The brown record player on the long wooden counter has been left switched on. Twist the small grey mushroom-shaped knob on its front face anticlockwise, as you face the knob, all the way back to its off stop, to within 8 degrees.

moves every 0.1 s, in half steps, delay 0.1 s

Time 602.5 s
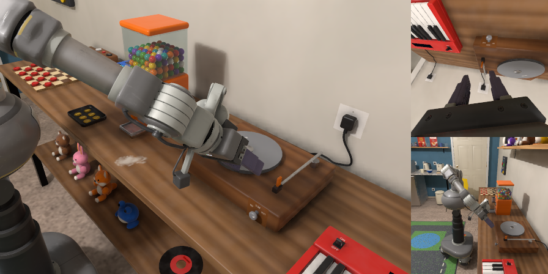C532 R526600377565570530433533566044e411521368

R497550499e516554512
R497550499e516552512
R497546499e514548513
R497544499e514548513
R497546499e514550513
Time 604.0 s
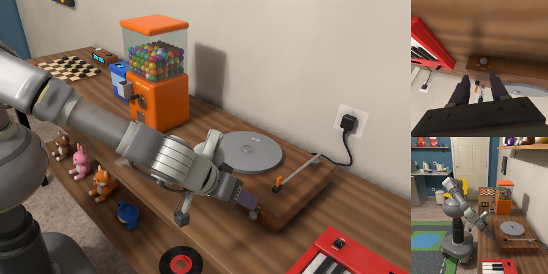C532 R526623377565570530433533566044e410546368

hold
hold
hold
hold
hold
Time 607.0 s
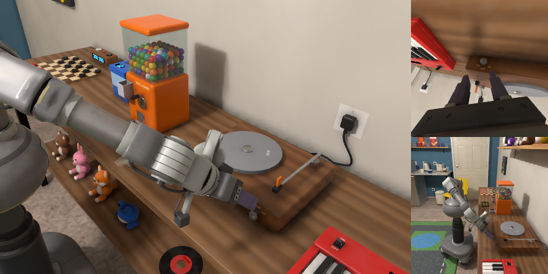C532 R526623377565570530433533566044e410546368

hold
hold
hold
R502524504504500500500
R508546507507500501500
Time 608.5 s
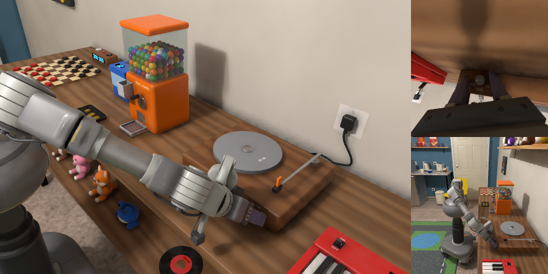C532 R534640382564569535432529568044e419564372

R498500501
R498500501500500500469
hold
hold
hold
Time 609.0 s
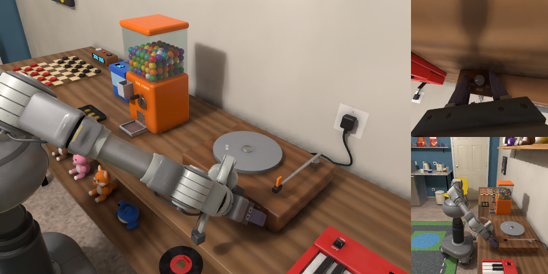C532 R534640382564569535432529568044e419564372

hold
hold
hold
hold
R498500496494500494500
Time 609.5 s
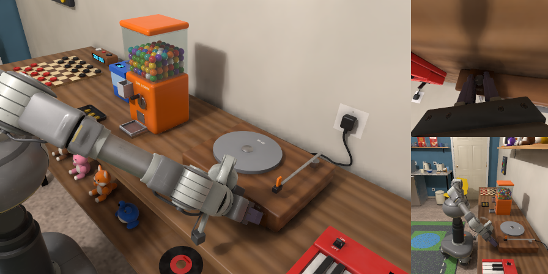C532 R534640382564569535432529568021e419564372

R498500496483500482500
R498500496474500473500
R498500496468500469500
R498500496467500468500
R498500496467500468500
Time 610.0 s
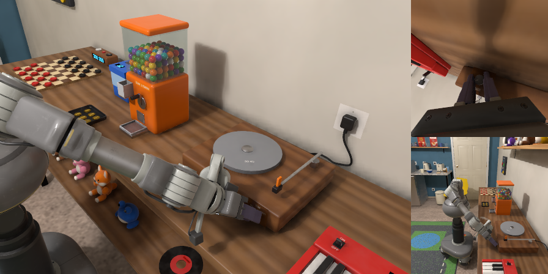C532 R534640382575562523439551561021e415563368

R498500496470500469500
R498500496468502469500
R498500496468502469500
R498500496468502469500
R498498496475500475510e496550497
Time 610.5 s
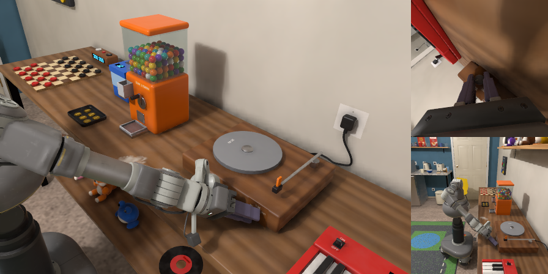C532 R534640382589544509457579543021e409569362

R498500496485500485509
hold
R498500496
hold
hold
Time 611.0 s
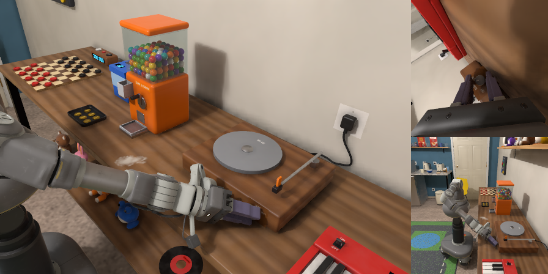C532 R534640381593536505464586536030e407576360

R493500499508500507509
R486496499518500517500
R483494498528500526514
R487496498532500531500
R495498498534500534500
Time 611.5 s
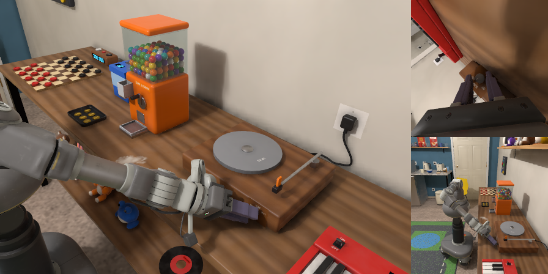C532 R532639381588546510455577546038e407570360

R497500499534500534500
R499500498534500534500
R497500499533500532500
R503502501533498532500
R508510502533498532500
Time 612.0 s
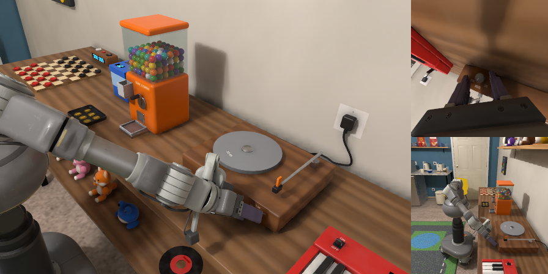C532 R532639381574563525438548563044e413561366

R509512504526500527500
hold
R499502503505500504500
hold
R499502498500500500468
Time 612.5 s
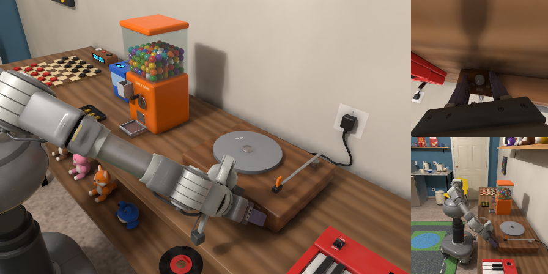C532 R534640382564568535432529568044e419564373

hold
R497500499
hold
hold
hold
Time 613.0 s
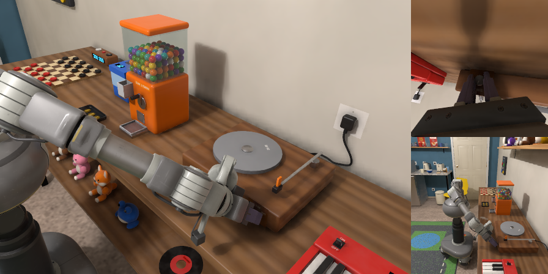C532 R534641382564569535432529568021e419564373

R499500498494500494500
R499500498483500482500
R499500498472500472500
R498500496468500469500
R498500496468500469500
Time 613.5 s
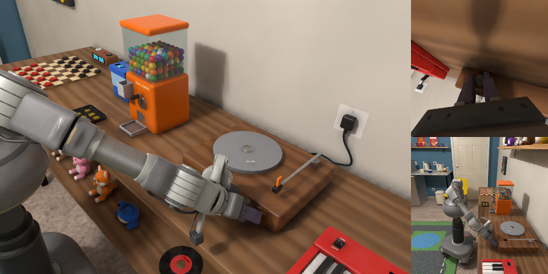C532 R534640382572564526437545563021e416563370

R498500496470500469500
R499500498470500469500
R499500498470500469500
R499500498468500469500
R499498498468500469500
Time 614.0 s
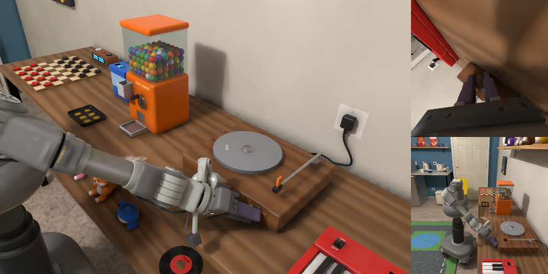C532 R534640382587548512453574547021e410568363

R499498498475502475510e494556497
R497498499487502484508
hold
hold
hold
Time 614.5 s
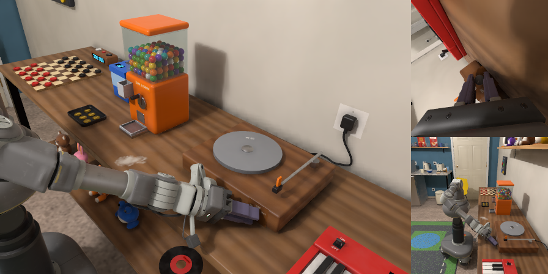C532 R534640382593536505465586536023e406577360

R497502499
R493502499508500507510
R485498497518498517500
R483494498528498526514
R487496498531500533500
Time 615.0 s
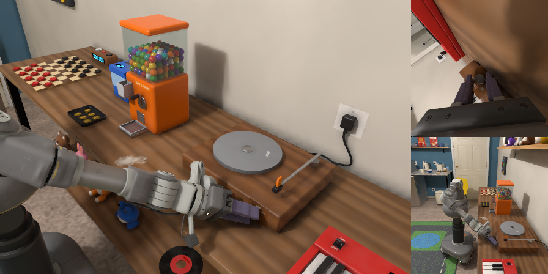C532 R533639381591541508459581542029e406575360

R495498498534500534500
R497498499534500534500
R498500496533500532500
R499500498533500532500
R503504501533500532500
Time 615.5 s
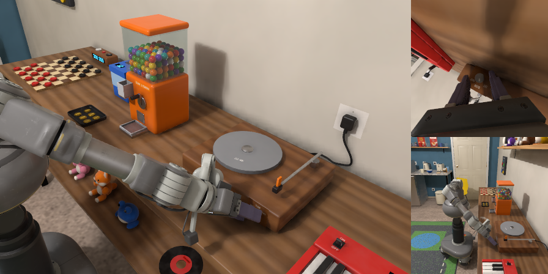C532 R532639381577560522441554560043e411562365

R508508502533500532500
R510510506526498527500
hold
hold
hold
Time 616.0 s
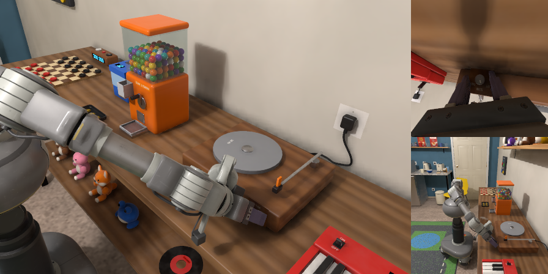C532 R534640382564568535432529568043e420563373

R496502497500502500469
hold
R497500499500500500500
R497500499
hold
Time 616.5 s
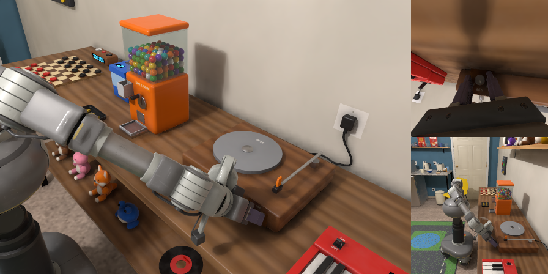C532 R534640382564569535432529568023e420563373

hold
R499502498494500494500
R499502498482500483500
R499502498472500472500
R498502496470502469500
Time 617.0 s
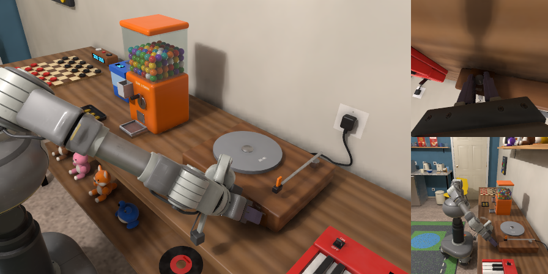C532 R534640382568566530434538565021e418562372

R498502496470500469500
R498502496468500469500
R498502496468500469500
R498500496468500469500
R498500496468500469500
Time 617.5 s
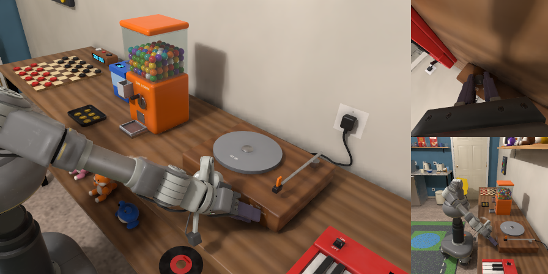C532 R534640382584552514449569551021e411566364

R499500498468502469500
R498500496475502475500
R498500496485500485500
hold
hold
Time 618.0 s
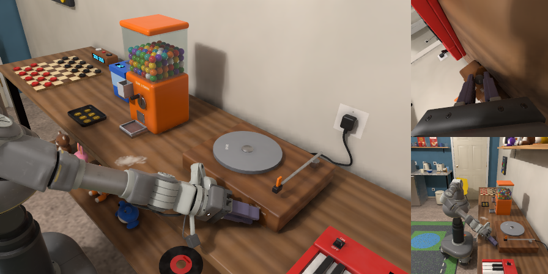C532 R534640382593537506464586537021e406577360

hold
hold
hold
R498500496499500498510
R498500496499500498508
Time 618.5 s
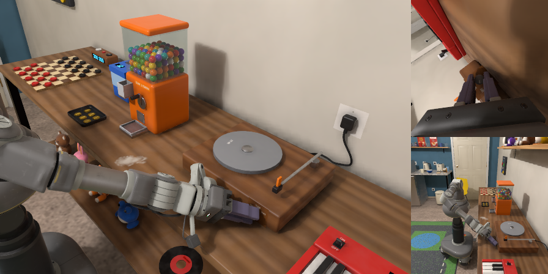C532 R534640382593537506464586537021e406577360

hold
hold
hold
hold
R494500501
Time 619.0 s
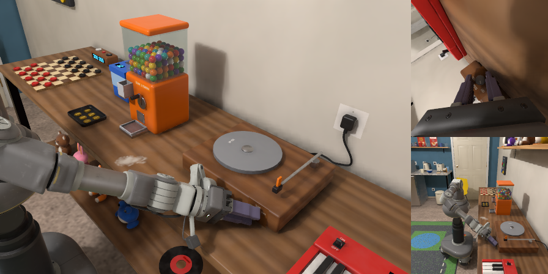C532 R534640381593536506465586536029e405578359

R477494499
R458484497502500504521
R441468495511500512500
R431452494520502521540
R423440491527502529540
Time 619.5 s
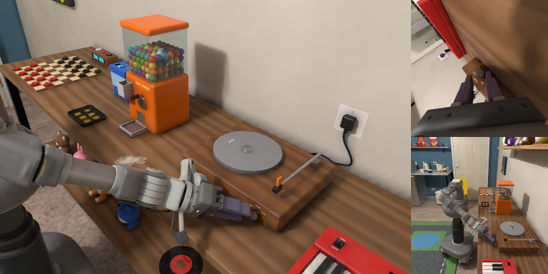C532 R527636381592540507461583539029e402572356

R426436492528500528540
R437440493524500524540
R456456494518500517531
R476474497510498510500
hold
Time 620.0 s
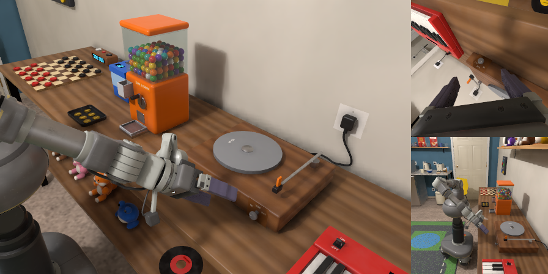C532 R513623380583553514448567553094e393546355

hold
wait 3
R498500496
hold
hold
hold
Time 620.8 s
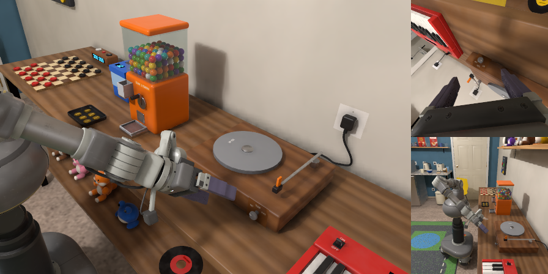C532 R513622379583554516447566553094e392544355

R499502498
hold
hold
hold
hold
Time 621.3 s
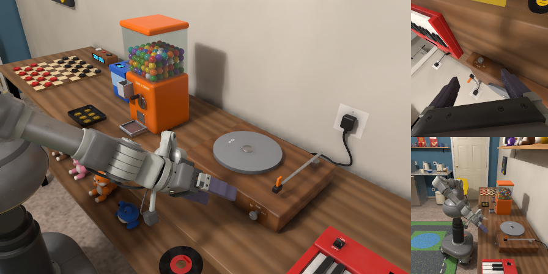C532 R513622379583554516447566553094e392545355

hold
hold
hold
hold
hold
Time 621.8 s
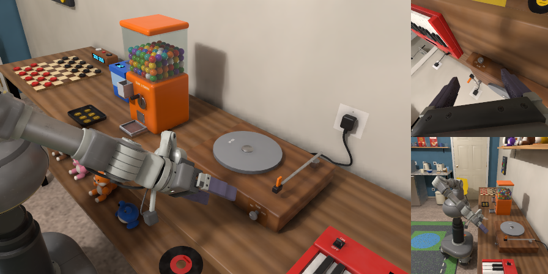C532 R513622379583554516447566553094e392545355

done
